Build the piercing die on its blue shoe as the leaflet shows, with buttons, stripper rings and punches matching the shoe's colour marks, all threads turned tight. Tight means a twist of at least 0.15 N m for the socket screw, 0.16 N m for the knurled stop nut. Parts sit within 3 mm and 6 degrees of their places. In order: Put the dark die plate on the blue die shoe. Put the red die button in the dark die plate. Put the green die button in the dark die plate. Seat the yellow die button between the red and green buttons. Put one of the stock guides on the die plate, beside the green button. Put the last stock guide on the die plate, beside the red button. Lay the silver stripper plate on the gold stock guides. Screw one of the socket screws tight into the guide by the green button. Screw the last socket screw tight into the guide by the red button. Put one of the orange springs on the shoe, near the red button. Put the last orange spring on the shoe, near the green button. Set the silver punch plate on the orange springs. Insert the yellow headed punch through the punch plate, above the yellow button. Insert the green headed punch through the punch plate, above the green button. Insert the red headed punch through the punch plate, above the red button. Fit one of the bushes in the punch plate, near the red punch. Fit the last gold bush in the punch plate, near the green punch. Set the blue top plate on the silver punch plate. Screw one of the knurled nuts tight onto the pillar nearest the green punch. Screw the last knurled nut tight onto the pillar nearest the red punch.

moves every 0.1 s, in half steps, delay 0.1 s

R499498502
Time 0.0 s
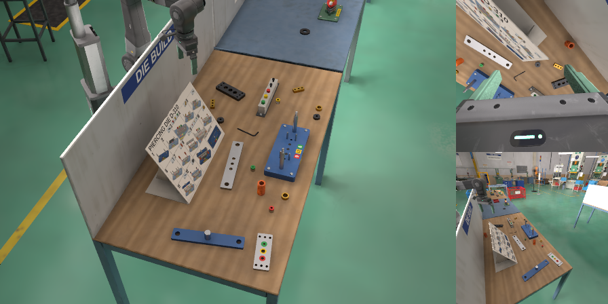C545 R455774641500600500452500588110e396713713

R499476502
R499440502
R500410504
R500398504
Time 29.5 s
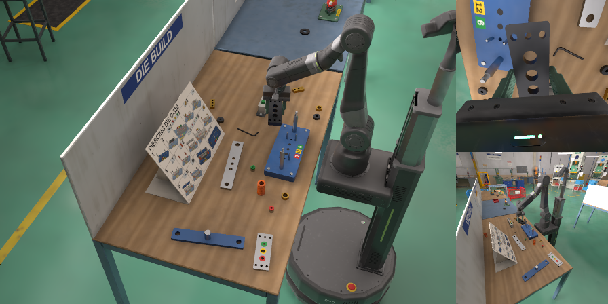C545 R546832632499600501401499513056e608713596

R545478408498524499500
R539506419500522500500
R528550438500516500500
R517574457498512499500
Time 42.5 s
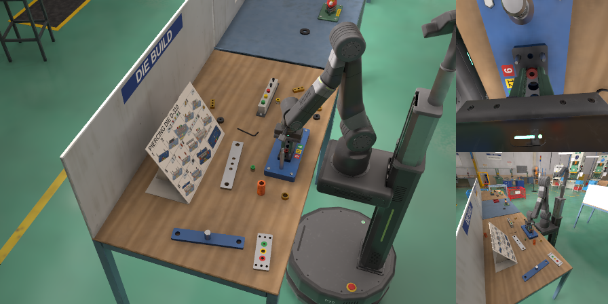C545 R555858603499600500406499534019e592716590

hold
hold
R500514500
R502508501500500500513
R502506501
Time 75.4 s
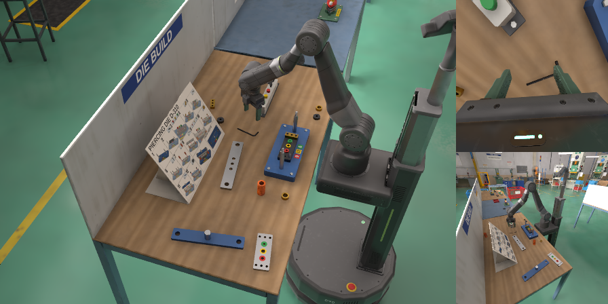C545 R516854661500600500553500415074e565732619

R421514563502532501500
R422514561500534500500
R422514561499534502500
R421512563501534503500
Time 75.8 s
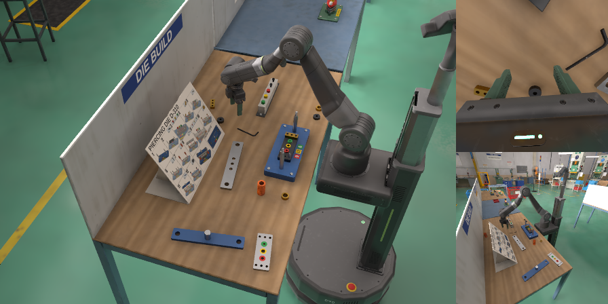C545 R498858675500600500530500405074e553744628

R421512563502534501500
R426514557502530501500
R437514550502526501500
R451512539502520501500
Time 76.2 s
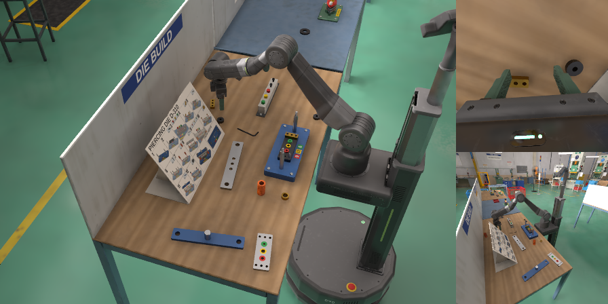C545 R482861688500600500506500400074e543759636

R466512527499514502500
R480510514499510502500
R493502505
R500498500502500501500
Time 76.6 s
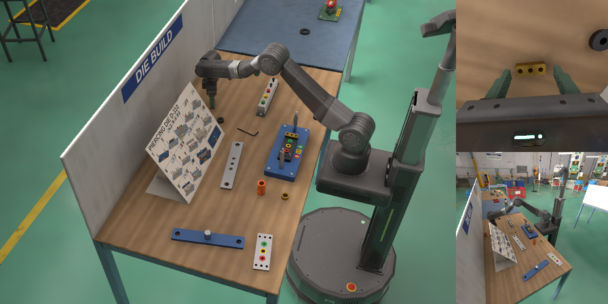C545 R475864693500600500496500400074e539766638

hold
R501498498
R501506498
R503518499
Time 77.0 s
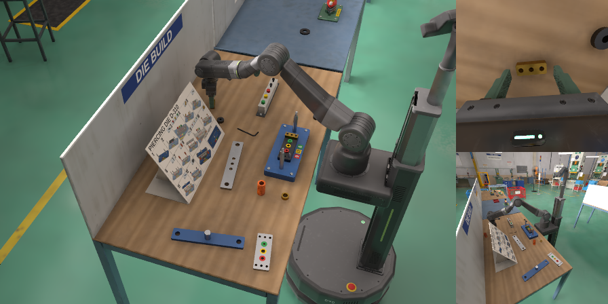C545 R475864694499600500496500400074e539766638

R503524502500498500500
R503518502
R503510499
hold
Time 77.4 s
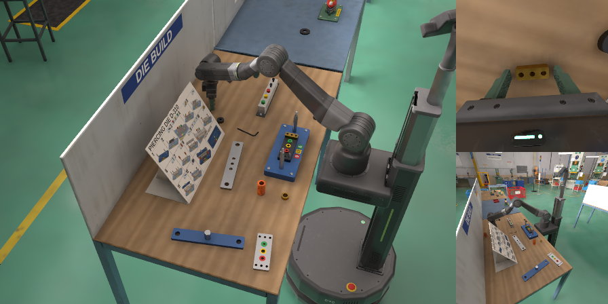C545 R475868694499600500497500400074e538768639

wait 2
R501498498500500500460
R501498498500500500460
R501498498500500500460
R501498498500500500460
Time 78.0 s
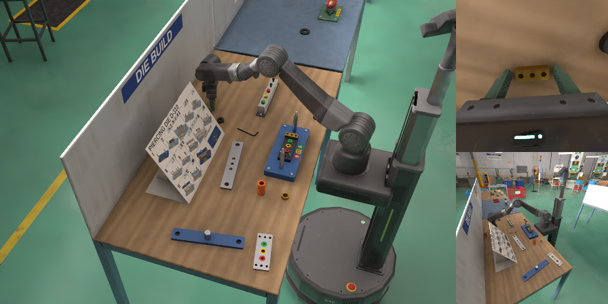C545 R475869694500600500497500400068e538768639

R501498498500500500490
R501498498500500500490
R501490498502500501490
R503478499
R512466486500506500500
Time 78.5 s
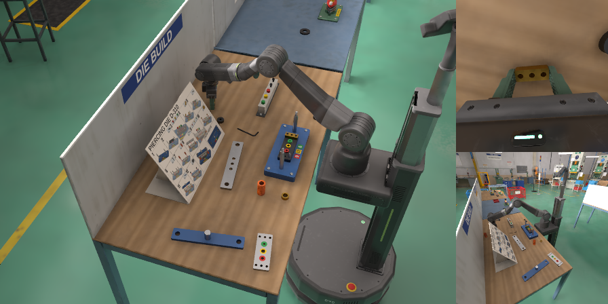C545 R475867694499600501497501400056e539767639

R529460466500518500500
R541464447500528500500
R549476438500532500500
R551486435498536499500
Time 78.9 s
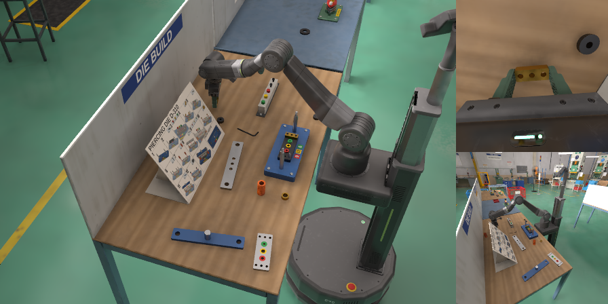C545 R480861688499600501485501401056e543758635

R552488433498536499500
R552488433500536500500
R552488433500536500500
R554488434498536499500
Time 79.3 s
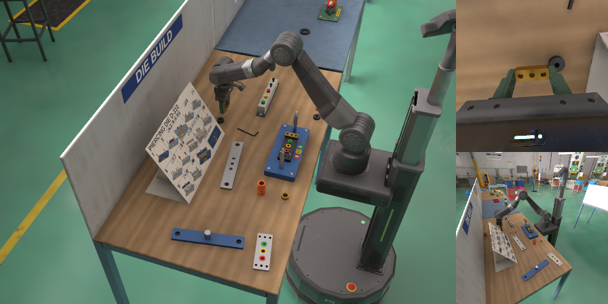C545 R491859673499600501459500409056e551745626

R554488434498536499500
R552488433500536500500
R552488433500536500500
R552488433500536500500
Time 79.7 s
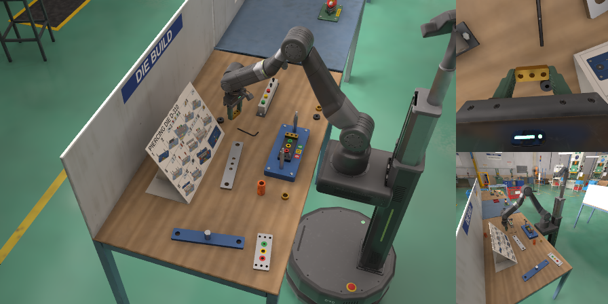C545 R504856657499600501433500426056e561733616

R553488435498536499500
R553488435498536499500
R553488435500536500500
R554488434500536500500
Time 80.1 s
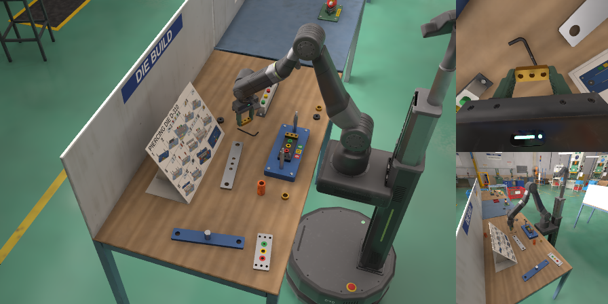C545 R515854643500600501415500447056e570726608

R554490434500536500500
R551490435497536501500
R551488435497536501500
R554488434500536500500
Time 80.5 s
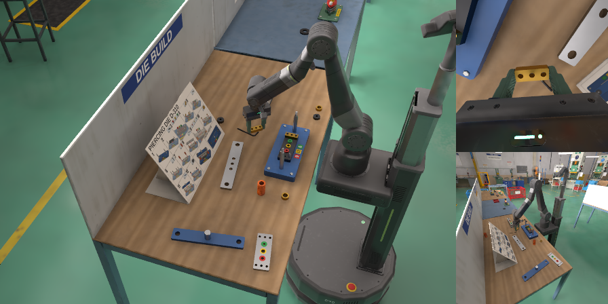C545 R526852628499600500404499472056e580721600

R554490434500536500500
R553490435498536499500
R553488435498536499500
R553488435500536500500
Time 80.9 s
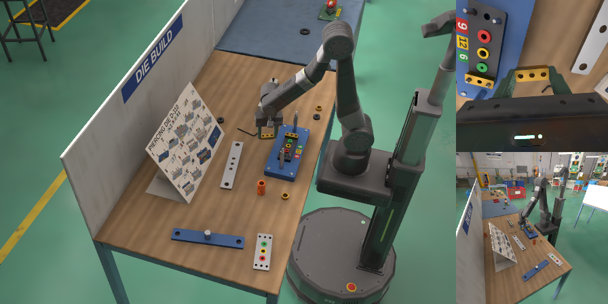C545 R536850616499600501400499496056e588717595

R553490435500536500500
R548492440497534501500
R540496449497528501500
R530504464498522499500
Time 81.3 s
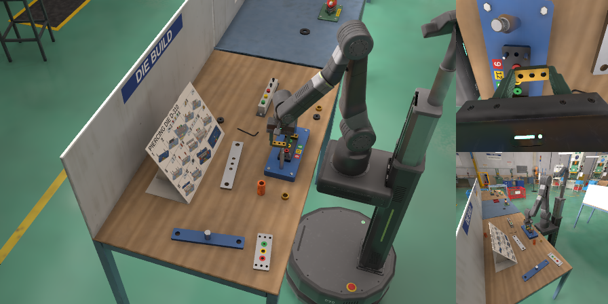C545 R548848600499600501403499525056e602714590

R517514478500514500500
R509516489500506500500
hold
hold
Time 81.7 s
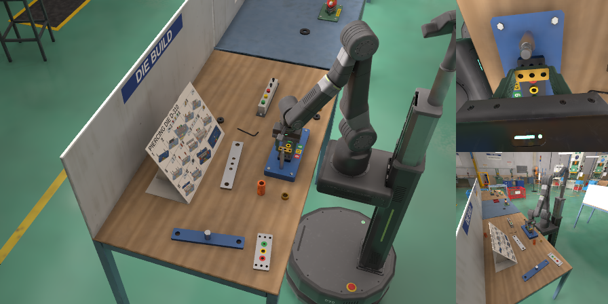C545 R552851596499600501406499534056e602714589

hold
hold
R500500500
R499502502
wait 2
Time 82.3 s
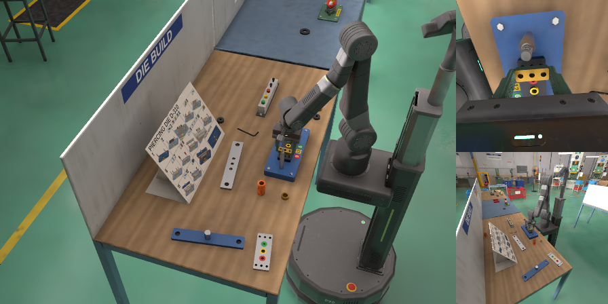C545 R552851596499600501406499534056e601714589

hold
R502498501
R503498502
R503502502
R502508501
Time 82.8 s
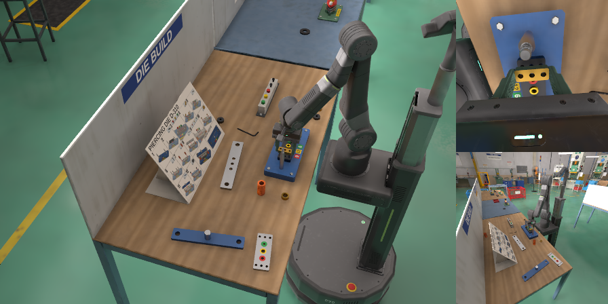C545 R552851596499600501406499534056e601714589

R500514500
R500516500
R500516500
R502516501
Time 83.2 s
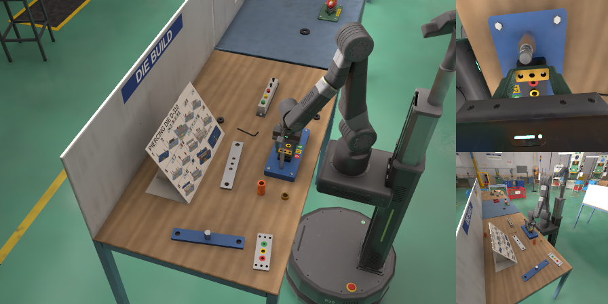C545 R552854596499600501406499534056e597715588

R502514501
R502510501
R500504500
hold
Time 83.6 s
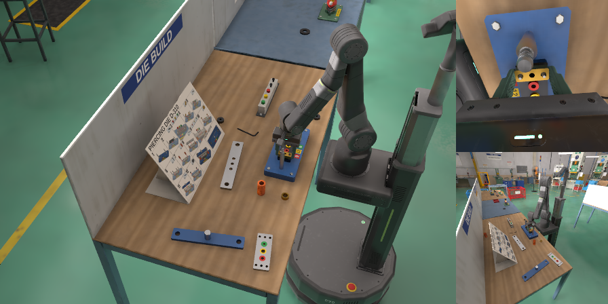C545 R552857597499600501406499534056e593716587

hold
R500500500500500500512
hold
hold
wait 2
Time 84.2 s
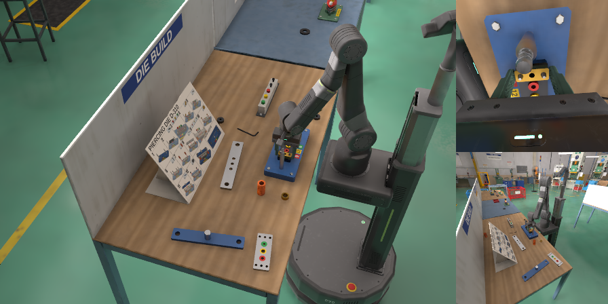C545 R552857596500600501406500534068e593716587

hold
R502494501
R502482501
R500470500
R502462501
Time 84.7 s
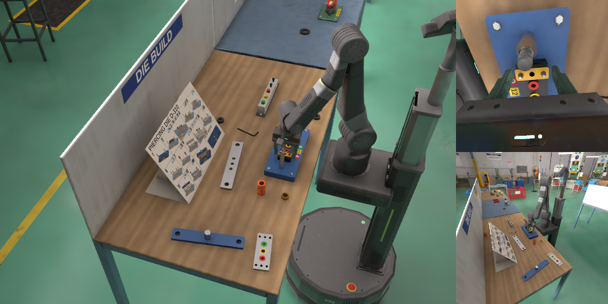C545 R552855597500600501406499534068e598715588

R496462482500498500508
R487468449
R478482421500496500500
R473500405500496500500
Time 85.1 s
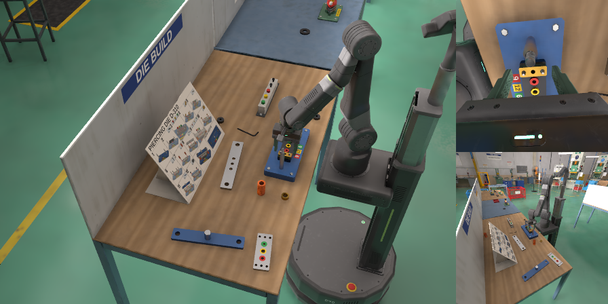C545 R551848591499600501406499533068e604714588

R470510398500496500500
R471512396498496499500
R473512397498496499500
R473512397497496501500
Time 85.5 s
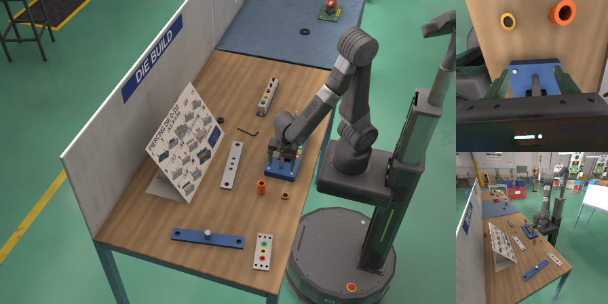C545 R545849570500600501405499530076e598715580

R473512397497496501500
R473514397498496499500
R470516398500496500500
R472518399499496502500
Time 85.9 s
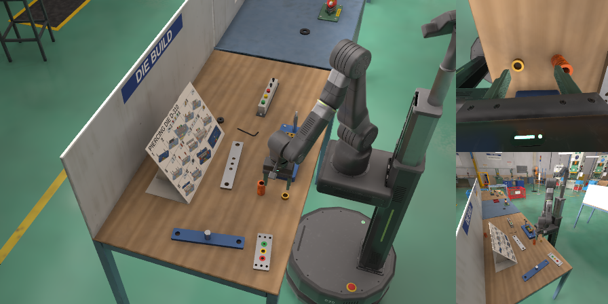C545 R538852544500600501404500526076e589721565

R474518400497494501500
R473518402
R471518401498496499500
R474518400500496500500
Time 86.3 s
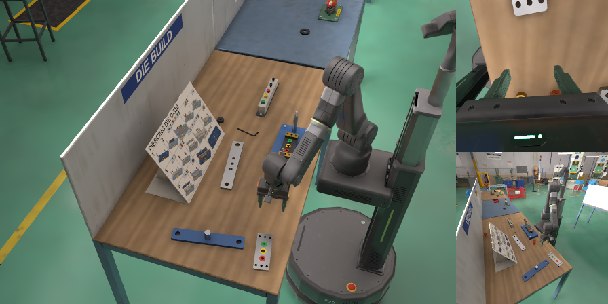C545 R532855525499600501403499523076e584726555

R474518400499496502500
R473518402497496501500
R473518409498496499500
R478520421500496500500
